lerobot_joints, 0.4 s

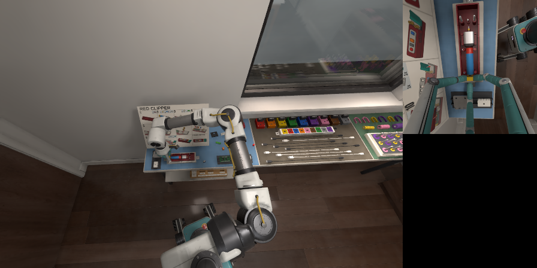R joints 105 17 -114 87 -82 70 119, 540 20 35, 5 -2 -100, -62 79 -5, 13, tips 0 -14 200, 13 7 199, -9 5 198. Torso joints 306. Base. Head -22 60. Camera 101 -30 1012, 46 -19 -87, -38 -92 0
{"j1.pos": 104.8, "j2.pos": 17.5, "j3.pos": -114.4, "j4.pos": 87.3, "j5.pos": -81.9, "j6.pos": 69.8, "j7.pos": 118.6, "grip.pos": 7, "thumb_x.pos": 0.0, "thumb_y.pos": -13.9, "thumb_z.pos": 199.7, "index_x.pos": 13.3, "index_y.pos": 7.2, "index_z.pos": 199.4, "middle_x.pos": -8.5, "middle_y.pos": 4.9, "middle_z.pos": 197.6, "t1.pos": 306.4, "forward.pos": 0.0, "left.pos": 0.0, "turn_left.pos": 0.0, "pan.pos": -22.5, "tilt.pos": 60.1}

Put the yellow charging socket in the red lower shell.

{"j1.pos": 104.7, "j2.pos": 17.5, "j3.pos": -114.4, "j4.pos": 87.3, "j5.pos": -81.9, "j6.pos": 69.7, "j7.pos": 118.6, "grip.pos": 5, "thumb_x.pos": 0.0, "thumb_y.pos": -13.3, "thumb_z.pos": 199.2, "index_x.pos": 12.1, "index_y.pos": 5.4, "index_z.pos": 198.9, "middle_x.pos": -8.6, "middle_y.pos": 4.9, "middle_z.pos": 197.6, "t1.pos": 306.4, "forward.pos": -0.1, "left.pos": 0.1, "turn_left.pos": 0.0, "pan.pos": -22.4, "tilt.pos": 60.1}
